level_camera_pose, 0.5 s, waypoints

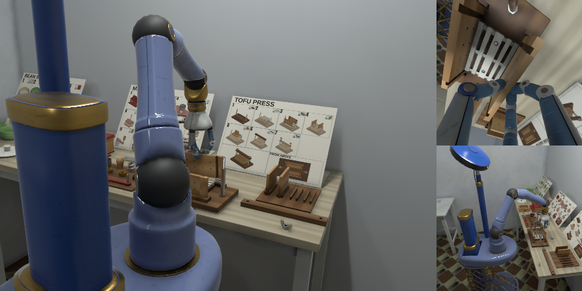R -46 391 1167, 8 100 -3, 45 -1 89, 5, tips 0 -15 144, 5 7 141, -5 7 141. Base. Camera 1363, 1 29 96, 100 -4 0
R489598542508600497545499589005t500500500i500500500m500500500 B500500500

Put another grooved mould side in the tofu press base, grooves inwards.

R489603542508600496545499589020t500527482i477483477m524482477
